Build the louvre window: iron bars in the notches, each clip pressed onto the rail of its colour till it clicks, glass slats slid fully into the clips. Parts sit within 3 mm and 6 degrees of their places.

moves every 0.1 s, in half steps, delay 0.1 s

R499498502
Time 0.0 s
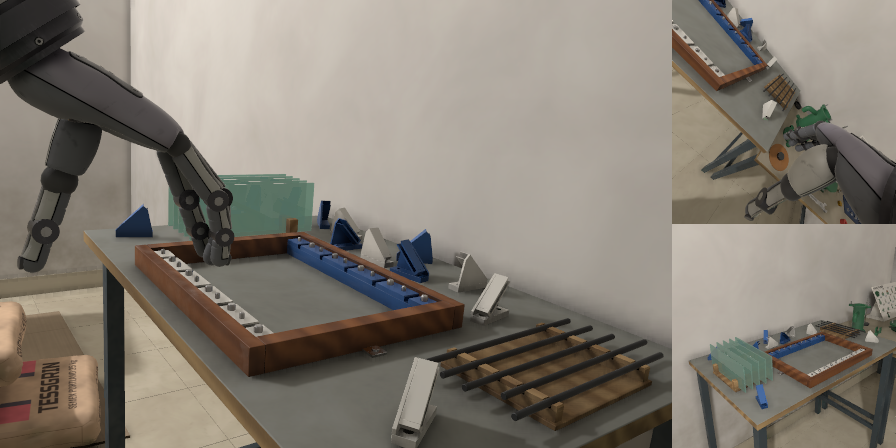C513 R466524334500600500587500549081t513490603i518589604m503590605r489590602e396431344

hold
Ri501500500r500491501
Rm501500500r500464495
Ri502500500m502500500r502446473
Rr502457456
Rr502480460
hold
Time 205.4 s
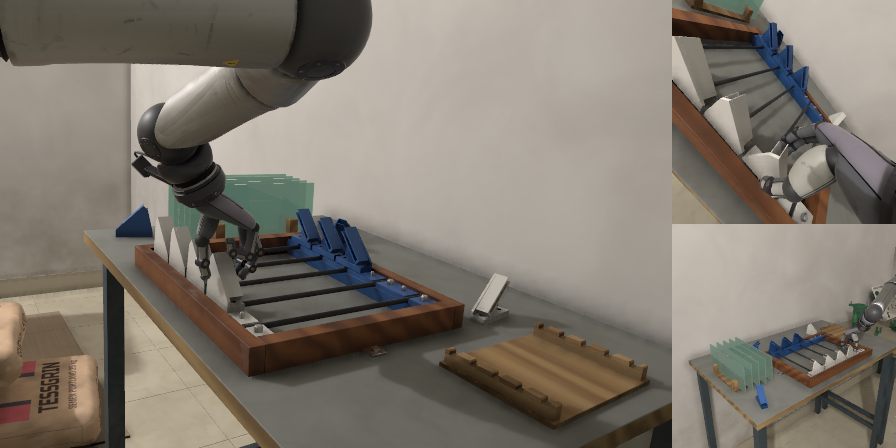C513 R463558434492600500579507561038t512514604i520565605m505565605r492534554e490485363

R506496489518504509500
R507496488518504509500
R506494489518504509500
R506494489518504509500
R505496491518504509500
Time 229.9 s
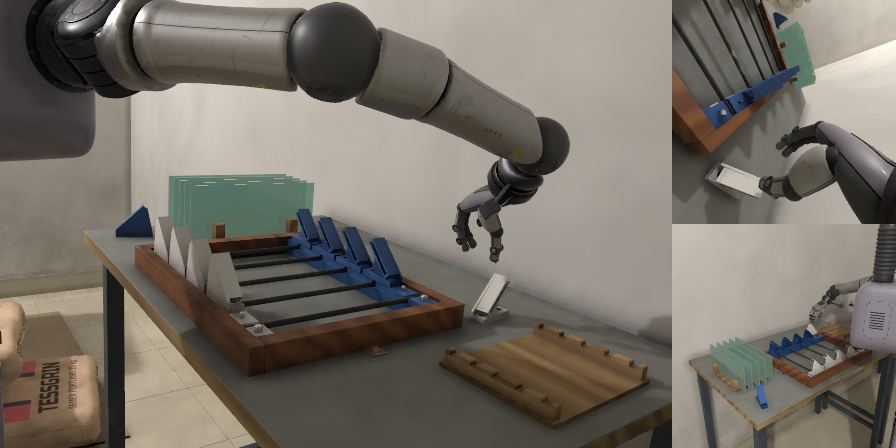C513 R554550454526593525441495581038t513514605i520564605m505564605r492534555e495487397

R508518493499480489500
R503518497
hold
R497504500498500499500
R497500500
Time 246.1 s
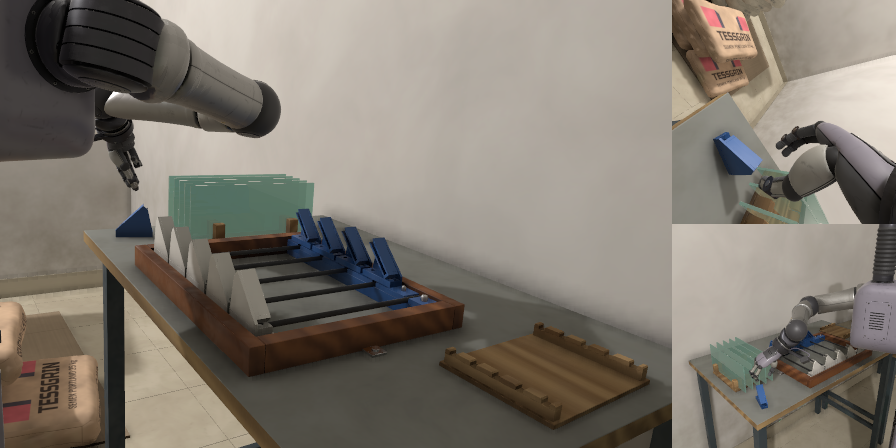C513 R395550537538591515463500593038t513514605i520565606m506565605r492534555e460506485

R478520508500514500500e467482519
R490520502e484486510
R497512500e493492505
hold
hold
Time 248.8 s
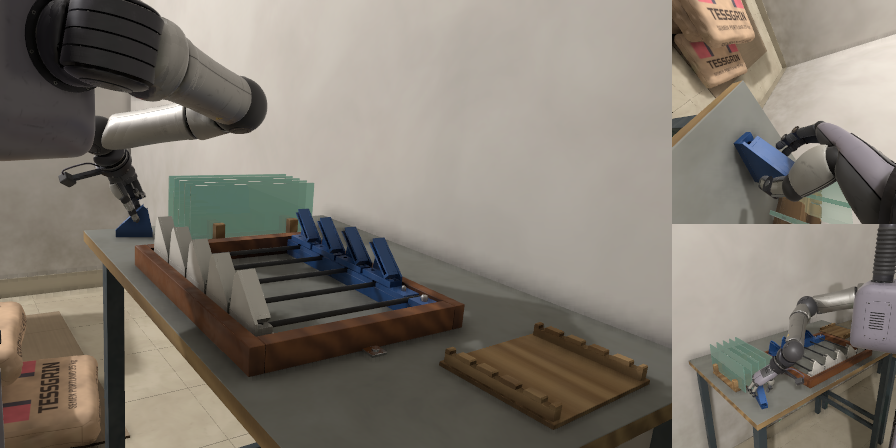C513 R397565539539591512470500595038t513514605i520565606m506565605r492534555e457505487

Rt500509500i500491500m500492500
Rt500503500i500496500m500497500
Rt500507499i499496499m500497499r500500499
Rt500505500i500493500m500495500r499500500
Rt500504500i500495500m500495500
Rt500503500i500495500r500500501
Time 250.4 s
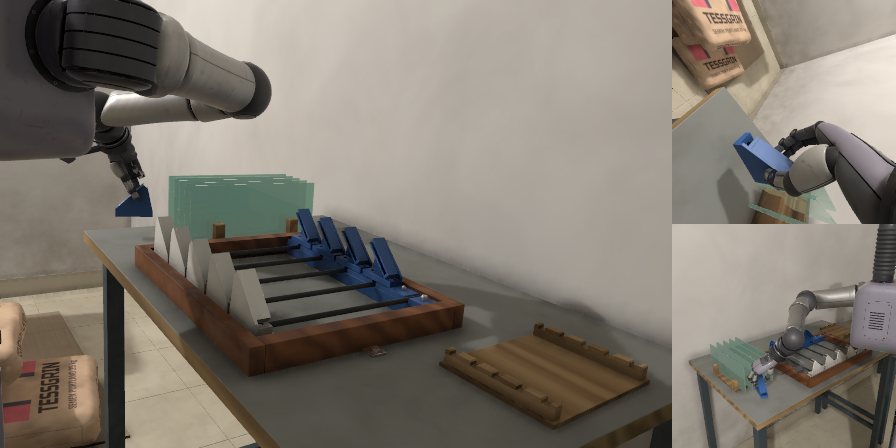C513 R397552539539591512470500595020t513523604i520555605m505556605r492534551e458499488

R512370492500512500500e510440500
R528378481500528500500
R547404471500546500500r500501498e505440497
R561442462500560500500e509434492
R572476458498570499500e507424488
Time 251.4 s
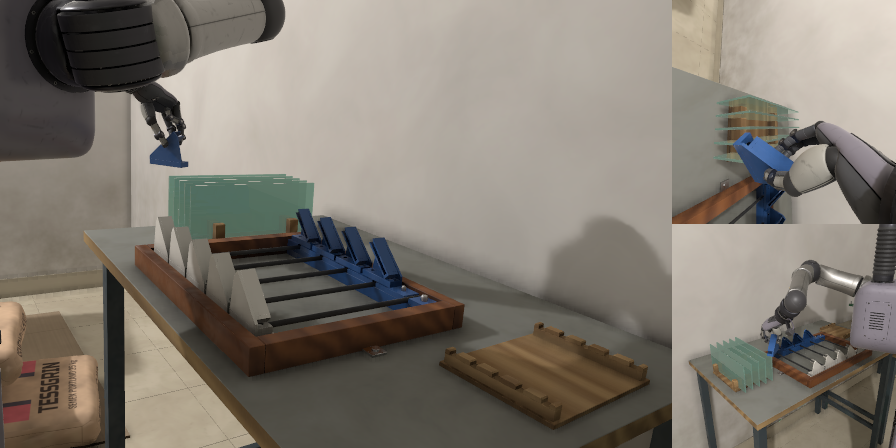C513 R420526525537591483543500590020t513523604i520555605m505556605r492536547e462470484

R579506456500574500500e500432469
R579508456500574500500e497436469
R579508453500576500500e494438467
R579506453500576500500e501448467
R579506453500574500500e504458467
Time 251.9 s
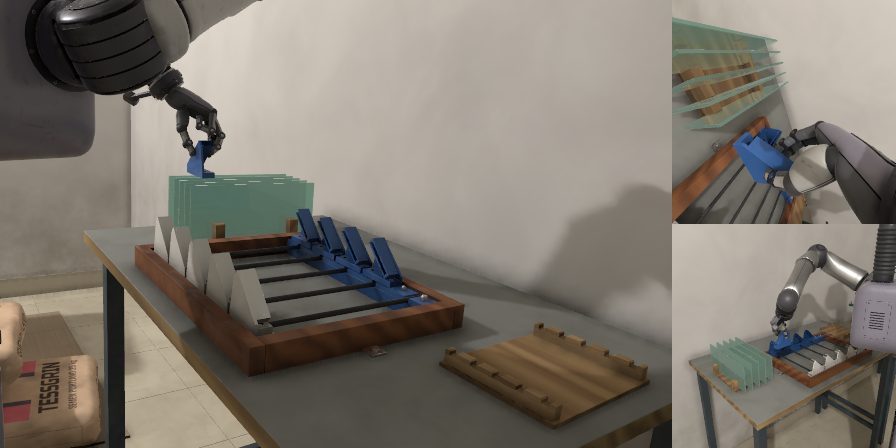C513 R439528513519591464588500547020t513523604i520555605m505556605r492536547e463453475

R579506453500574500500
R579506453498574499500
R580506452498574499500
R580508452498572499500
R580508452500572500500e540498463
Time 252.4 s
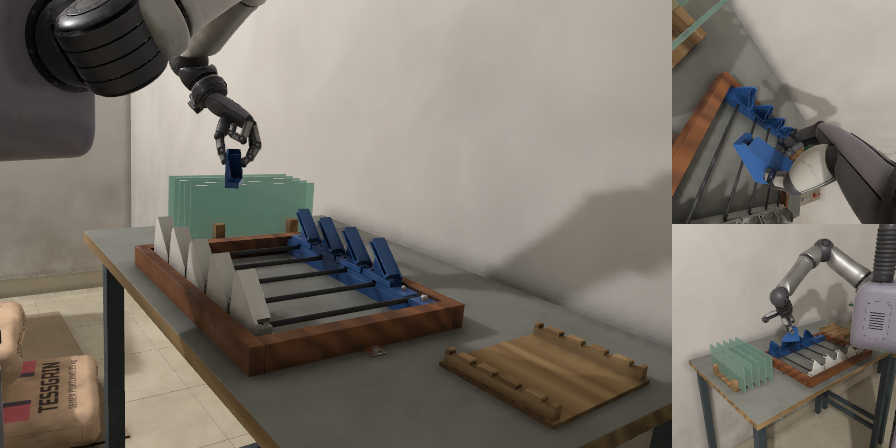C513 R455529503499591459600500497020t513523604i520555605m505556605r492536547e467450469

R579508450500572500500e538498459
R579506450500574500500e542502457
R579506450500574500500e548512454
R579506450498574499500
R577508449498572499500e534504455
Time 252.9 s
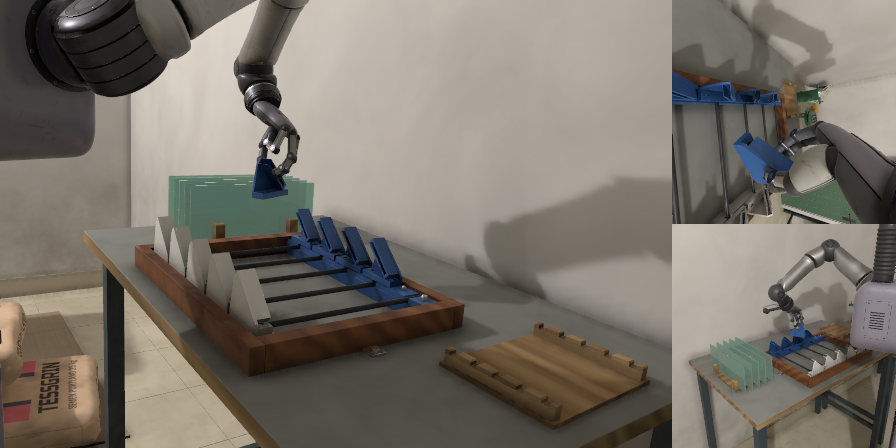C513 R474532491474591468579500438020t513523604i520555605m505556605r492536547e479451458

R577508449498572499500e529502454
R577508449501572498500
R577506449500574500500e525504456
R575506448500574500500
R575506448498572499500
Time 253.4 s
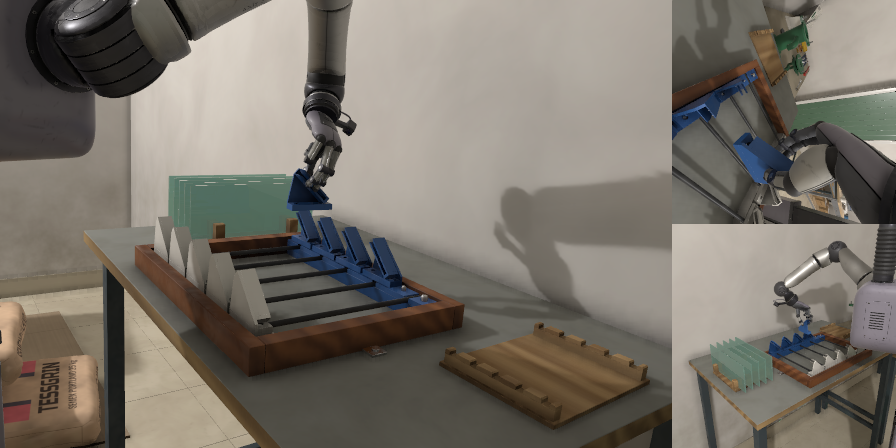C513 R491534480461591487533500406020t513523604i520555605m505556605r492536547e486452447

R575508448498572499500e523514462
R575508448498572499500e520514465
R574506447500572497500e517512473
R573506448500572497500e519518469
R573506448500574500500e519522474
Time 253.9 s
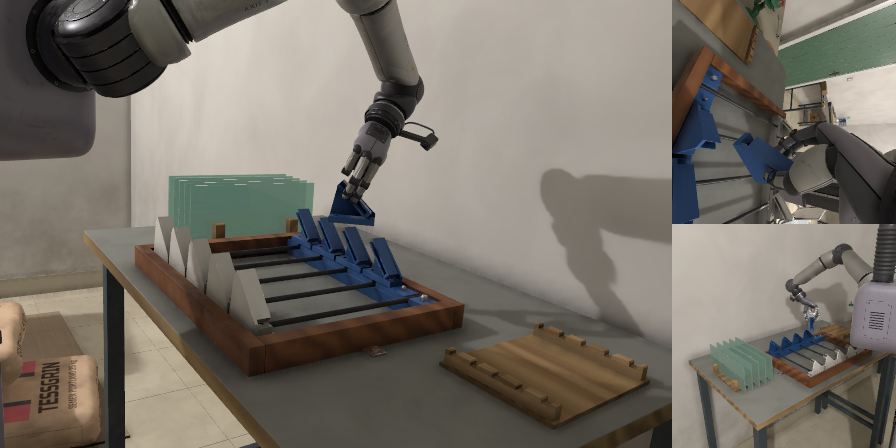C513 R506535470460591507483500402020t513523604i520555605m505556605r492536547e490455441

R573508448500574500500e520528475
R573510448500572500500e521534474
R571516450500570497500e522538479
R563530453498564499500e523548485
R553552463500554497500
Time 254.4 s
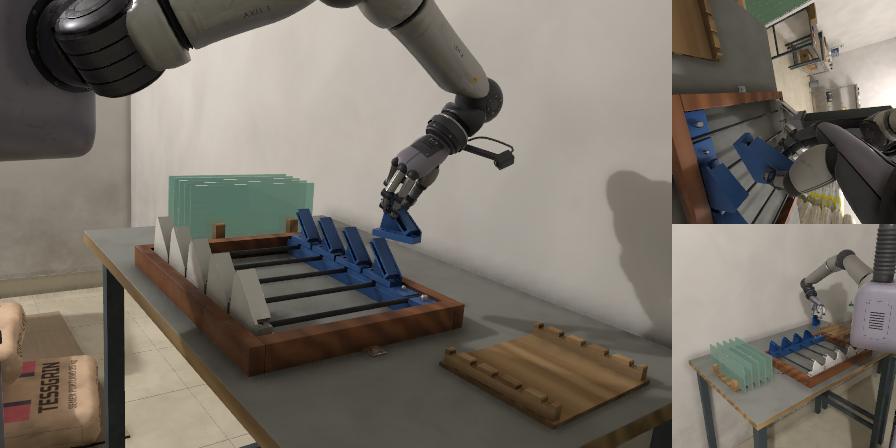C513 R523538459470591527433500426020t513523604i520555605m505556605r492536547e494461435

R537566473501540498500t500510497
R520566485501522498500
R508554493500510500500
R500538500
R497522500
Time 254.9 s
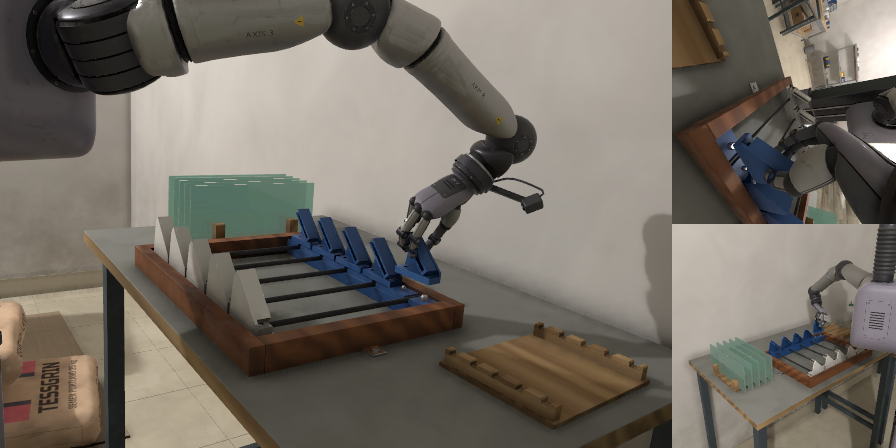C513 R530552455477591534417500444020t512523604i520555605m505556605r492536547e498474434

R497510500
hold
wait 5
R494496501
hold
hold
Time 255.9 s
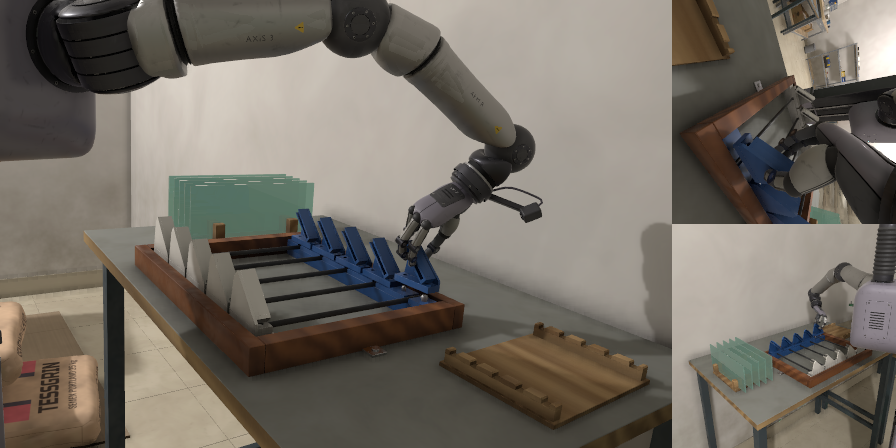C513 R530554455477591534417500444020t512523604i520555605m505556605r492536547e498475435

hold
hold
R498506499500504500500
R498512499
R498516499501504498500
R498514499
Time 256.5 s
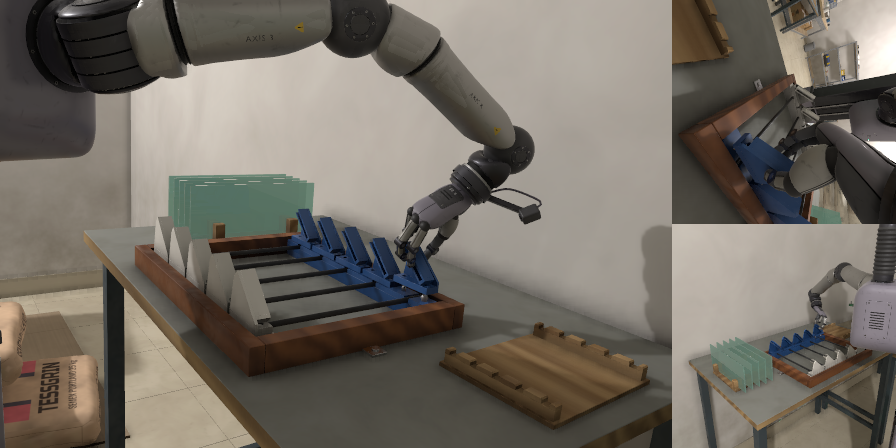C513 R530555455477591534417500445020t512523604i520555605m505556605r492536547e499476435

R497510500
R497508500
hold
hold
hold
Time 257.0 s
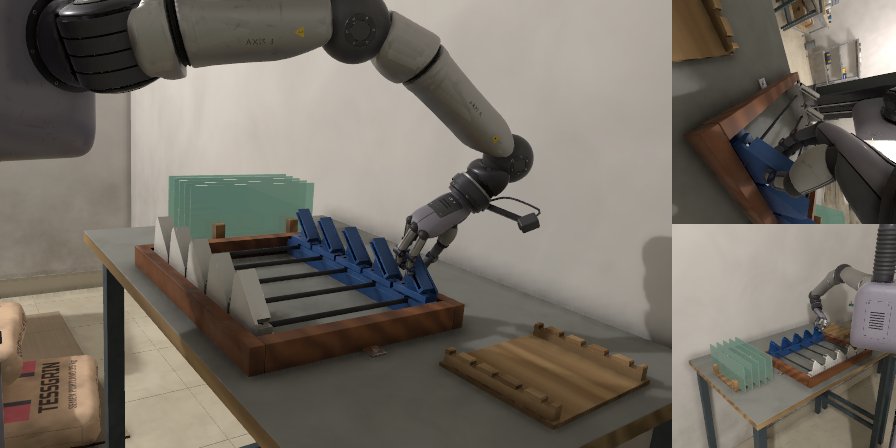C513 R530558455478591535416501446020t512523604i520555605m505556605r492536547e499477435

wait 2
Rt501505499i500497500m500498500
Rt500499500i500499500m500499500
Rt500498500i500501500m500501500
Rt500497500i500503500m500503500
Rt500497500i500504500m500504500
Rt500494500i500508500m500507500r500499502
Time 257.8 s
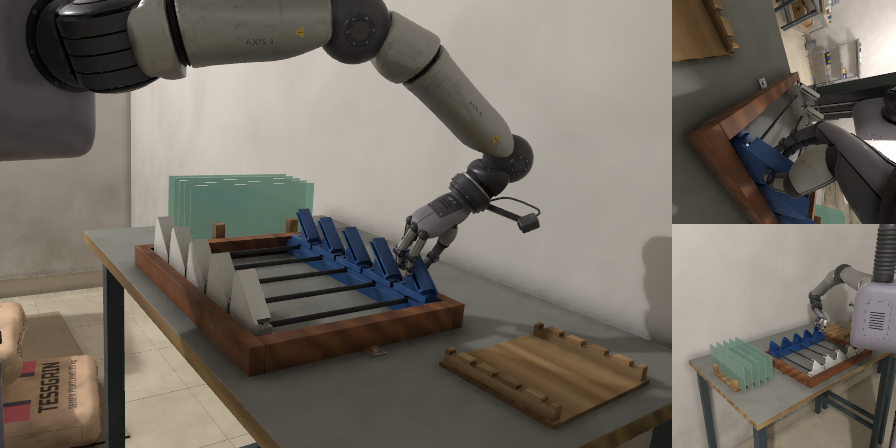C513 R530558455478591535416501446025t512521604i520557606m506558605r492536547e499477435

Rt500494500m500505500r500499504
Rr500499505
Rr500499505
Rm500501500r500499504
R502496491r500499503
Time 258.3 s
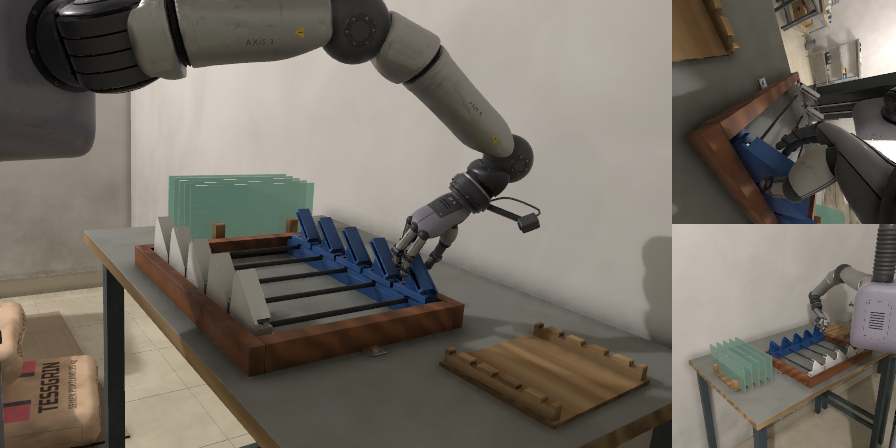C513 R530558455478591535416501446037t512515604i520564606m506564605r492534552e499477435

R508492478503498503500r500500502
R506490467505496504500
R495492462r500500501
R482498465503498503500
R473506473
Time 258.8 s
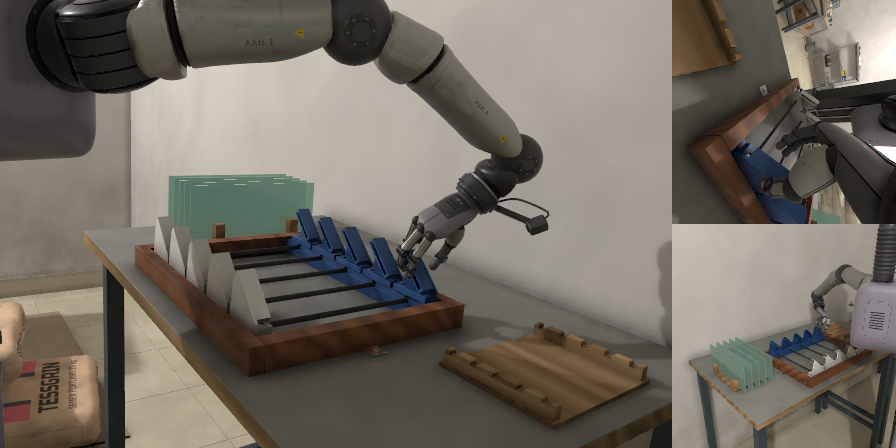C513 R531557450476590536417500444038t512514604i520564606m506565605r492534555e499477432

R476514486
R483522496
R489526504
R491530508
R490532512t503502501
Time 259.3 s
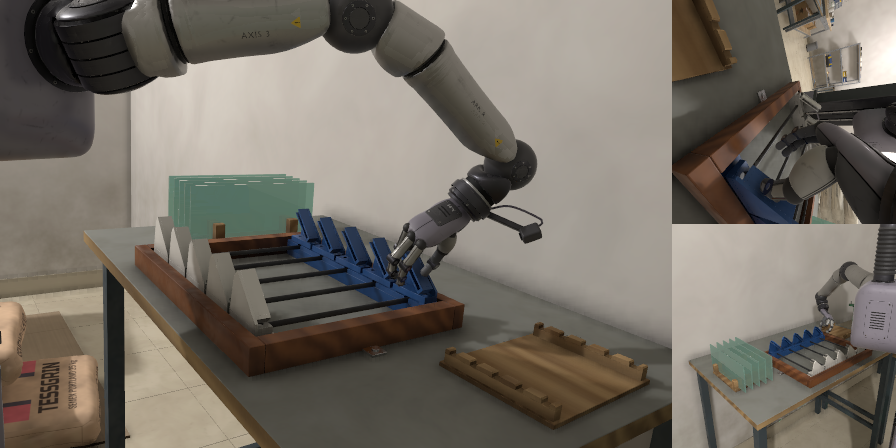C513 R528559446477590538417502445040t510512604i520564606m506565605r492534555e499475429

R489532514
Rt507504502
R502502507499500502500t509503502i500501500m500501500 B500500500
Rt510504502
R502502507t510503502
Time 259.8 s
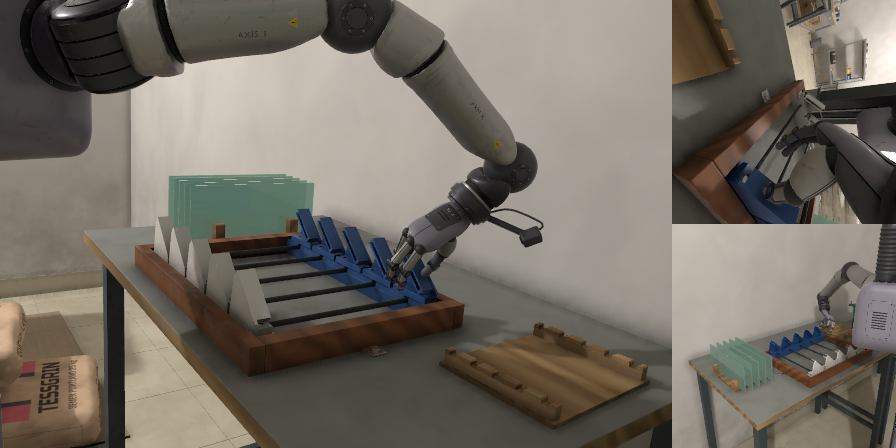C513 R528559446479589541416505446040t510513604i520565606m506565605r492534555e499475427

Rt507501501
Rt505499501
R497500503t503499500
R497494503496498502500t501499500
R496484502495496503500t499499499
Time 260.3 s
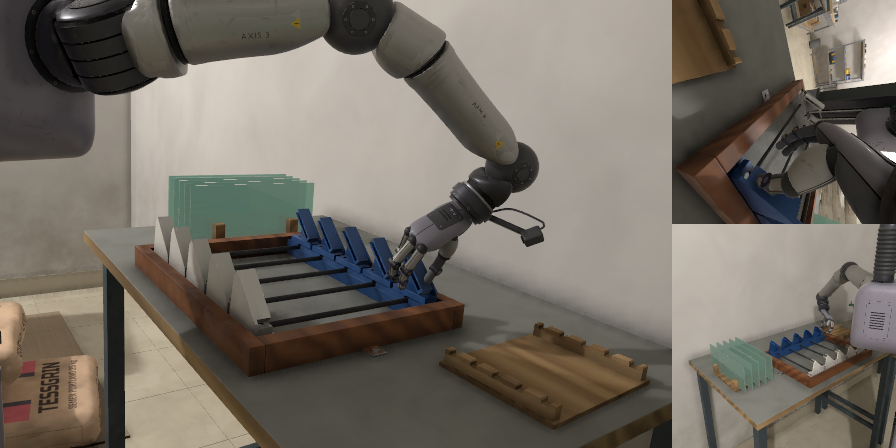C513 R528559446478589539416503445039t517514606i520565606m506566605r492534555e499475428

R496476499495496503500t497499499
R494474498495496503500t496499499
R494482498t496499500
R496490499
hold
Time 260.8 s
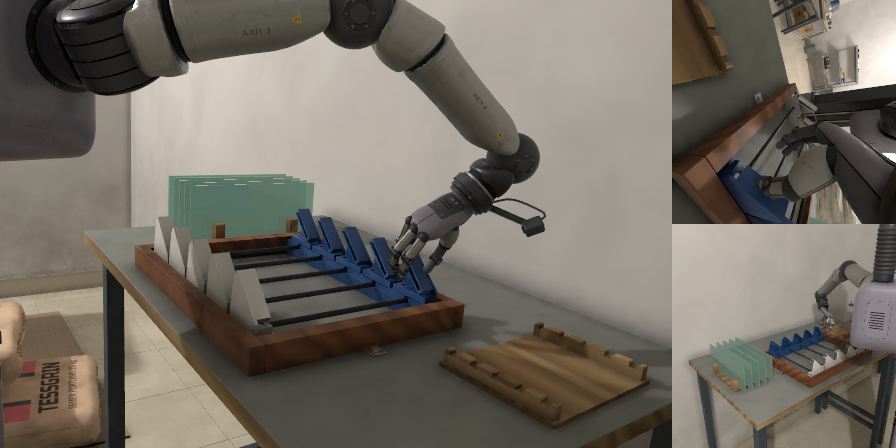C513 R528555446475590535418499443040t513513605i520565606m506566605r492534555e499473429

hold
hold
hold
R497474500t500508500i500492500m500493500
R495448503498494499500t500513500i500487500m500488500
R484424520500478497500m500488500
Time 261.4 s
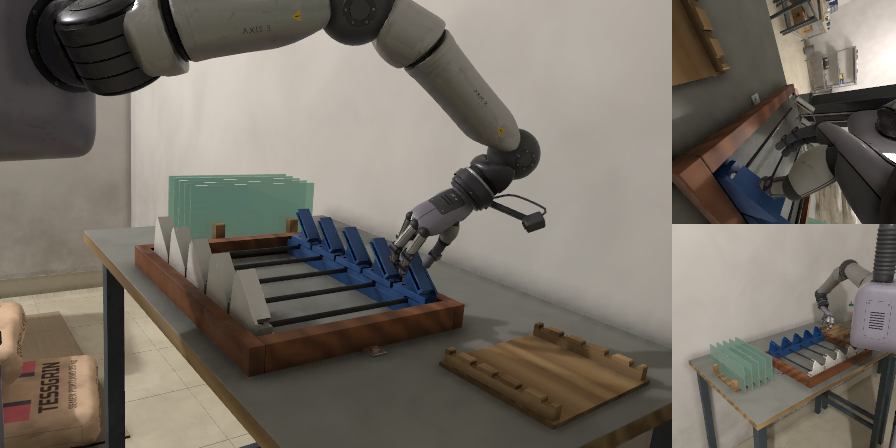C513 R528553446475590535418499443033t513516605i520561606m506562605r492534555e498472429

R471418539501460496500t500505499i500497499m500497499
R462436557499446494500t500502500i500498500m500497500e472440534
R456462564501436493500t500502499i500498500
R453482570501430493500t500507498i499495499m499496499r500500498
R452492572501428493500t500502500i500498500m500499500r500501500
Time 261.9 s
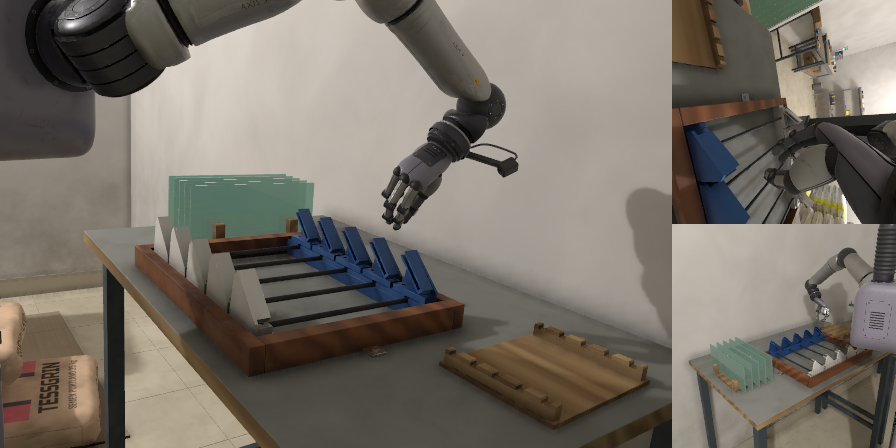C513 R521540456468591525443502418015t513525604i520553606m506553605r492534555e493459434

R451494574502428491500i500501500r500500501
R449494572502428491500t500498501m500501501r500500501e466472555
R449494569503428493500
R449494569502430494500t500499500
R449496569502430494500
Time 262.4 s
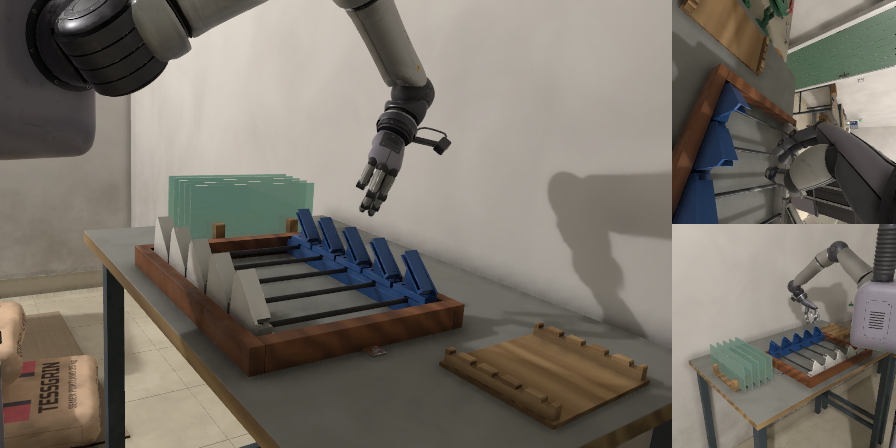C513 R511539471464593507496505400014t513527604i520552605m505553605r492534556e486452447

R451494571503430493500
R449494569505428494500e456480542
R449494569505428494500e457482534
R448496568507428495500e458484533
R448496571505430497500e456484532
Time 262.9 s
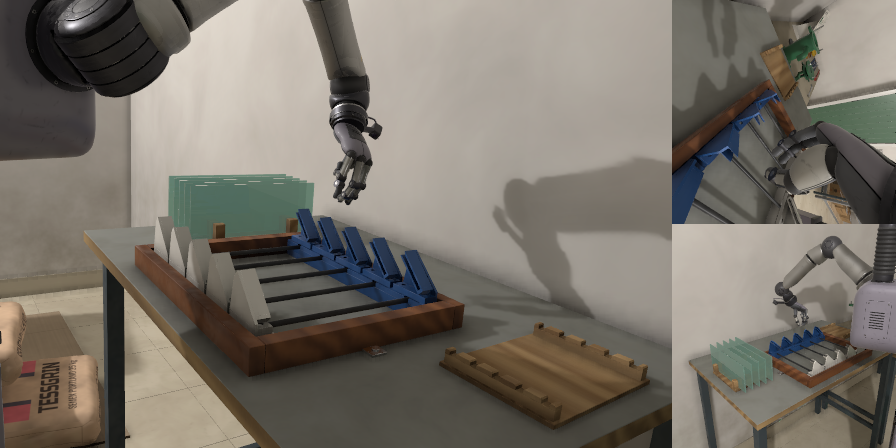C513 R499538488471595489554507416014t513526604i520553605m505553605r492534556e474447460

R448494571507430498500e456484529
R446494570507430498500e460484524
R448494568507428498500e462484518
R448494568508428499500
R449496567508428499500
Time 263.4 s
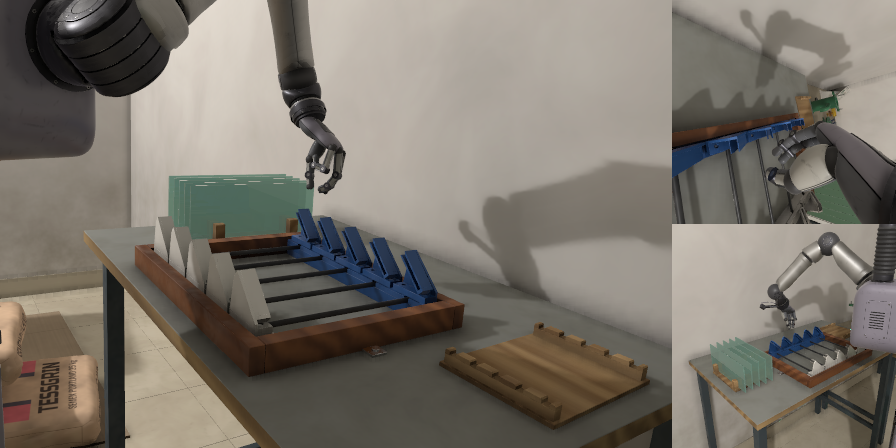C513 R489537502480596481588509452014t513526604i520553605m505553605r492534556e467444465

R449496567509430502500
R449494567509430502500e478492508
R449494567509428502500e483494505
R449494567509428502500e486496504
R449496567507428503500e491500505
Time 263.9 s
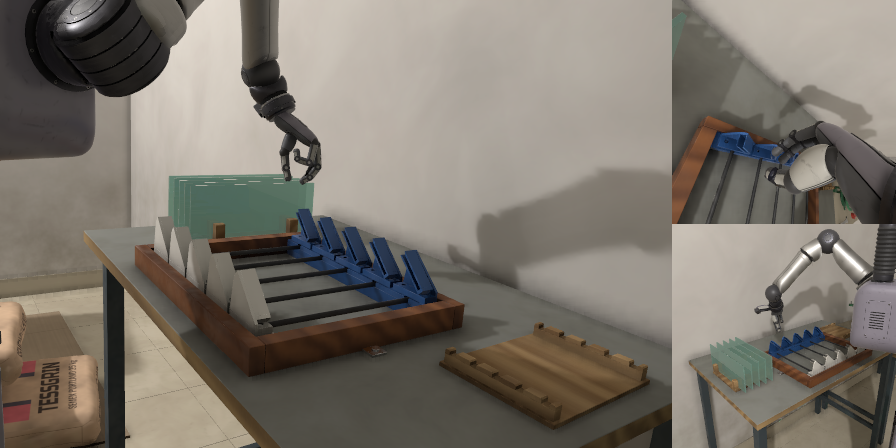C513 R479537517491597479599511506014t513526604i520553605m505553605r492534556e460442467

R449496567506430505500e495502506
R449496567506430505500e501506506
R450496568506428505500
R450496568505428507500
R450494568503428505500
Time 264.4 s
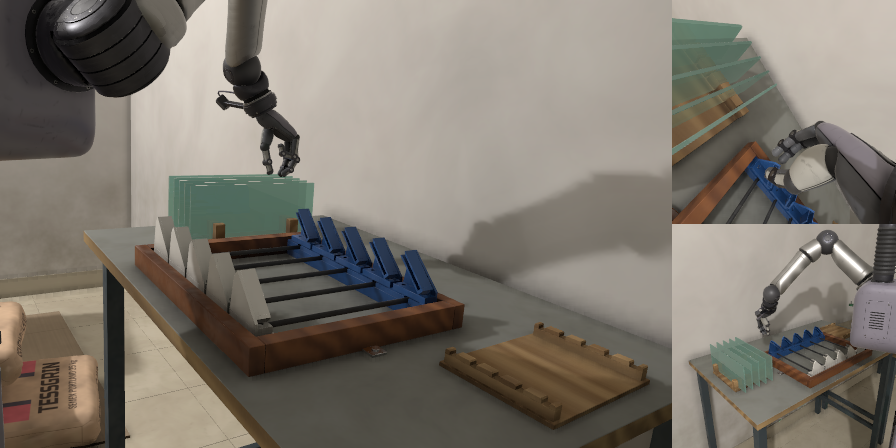C513 R468536532499598480580513558014t513526604i520553605m505553605r492534556e459442468

R450494565502430507500
R450494565502430507500e530534511
R449496567501428508500
R452496566501428508500
R452496566501428508500
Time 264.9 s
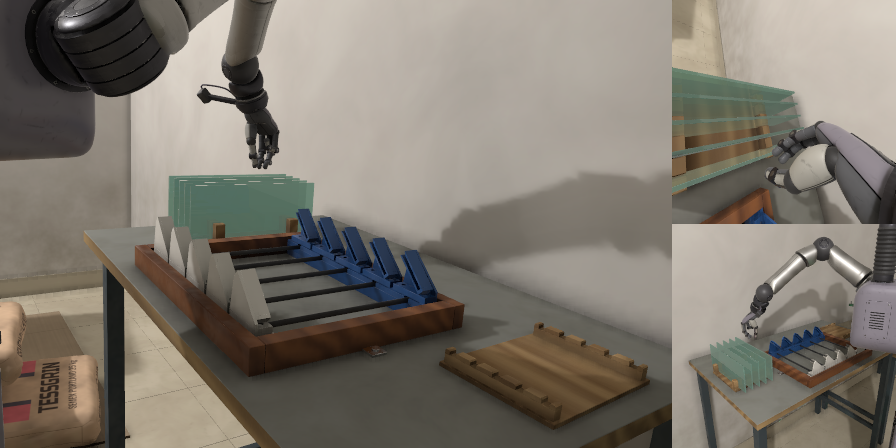C513 R457535548504598482537516592014t513526604i520553605m505553605r492534556e464448471

R452494566501428508500
R452496566499428507500
R452496566499428507500
R454498563499430507500
R456498557499436507500
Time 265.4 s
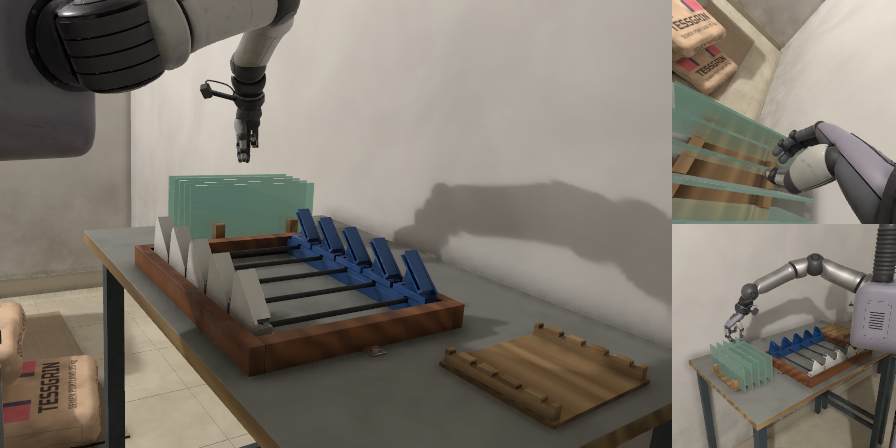C513 R447534563507598484483517597014t513526604i520553605m505553605r492534556e468464478

R461502551501444506500
R466508542501452506500
R474514533500462503500
R484518520500476503500
R491518508
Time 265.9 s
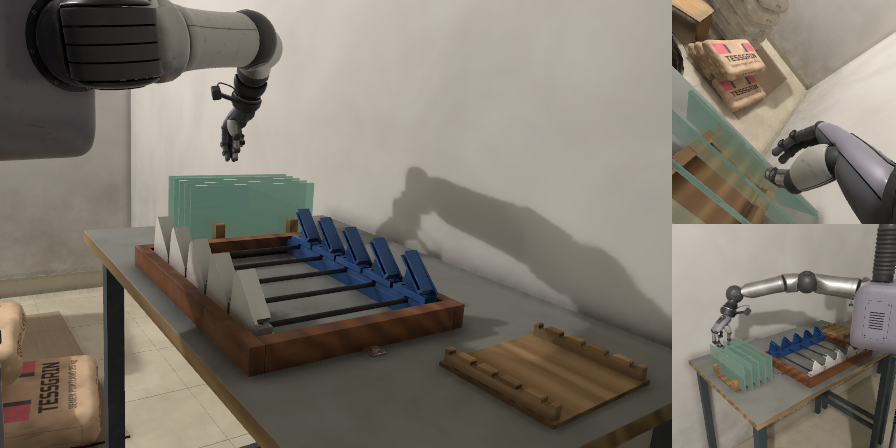C513 R440536573508599486447516583014t513526604i520553605m505553605r492534556e459480487

R497512500
hold
hold
hold
hold
R498516499
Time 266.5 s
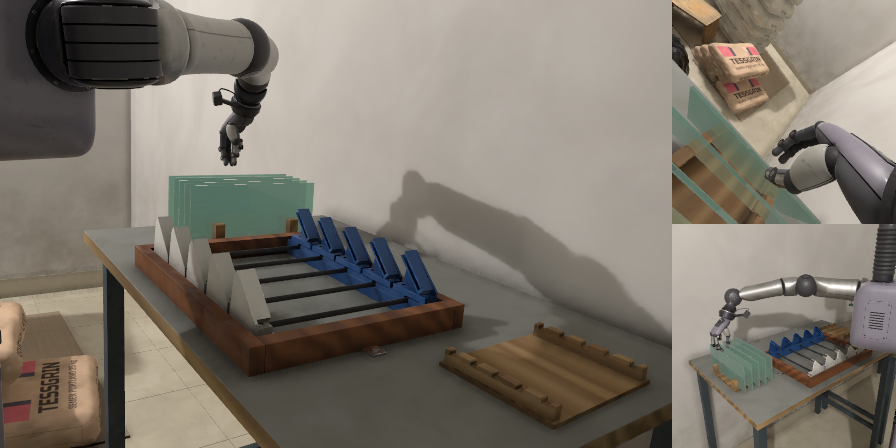C513 R439539574508599487444516582014t513526604i520553605m505553605r492534556e457483489

R498534499501500498500
R497550500
R497554500
R498550499
R498542499
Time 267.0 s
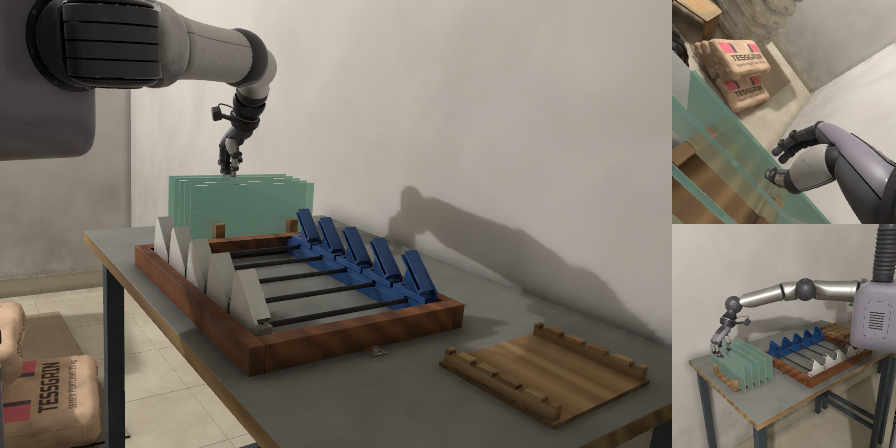C513 R439548574509599487445516582014t513526604i520553605m505553605r492534556e456488489

R500530500
R500522500
hold
hold
hold
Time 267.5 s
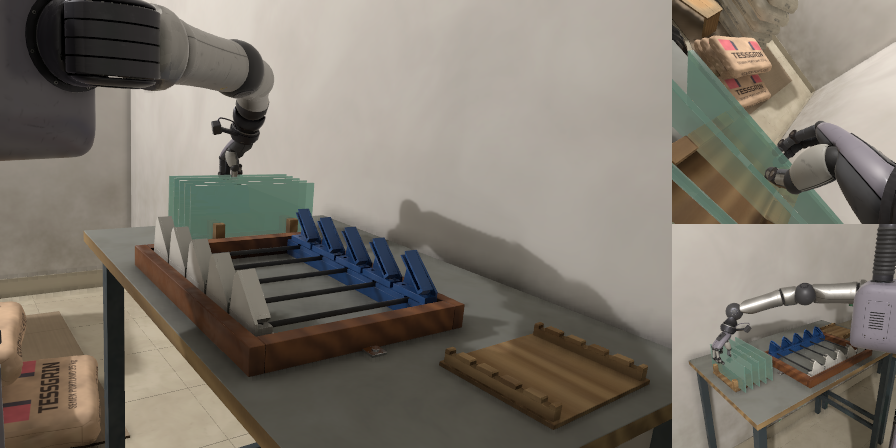C513 R440553574509599487445515582014t513526604i520553605m505553605r492534555e454491490

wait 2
Rt500505500i500495500m500495500
hold
Rt500505500i500495500m500494500
Rt500499500i500494500m500494500
Rt500499500i500495500m500494500
Rt500502499m500499499
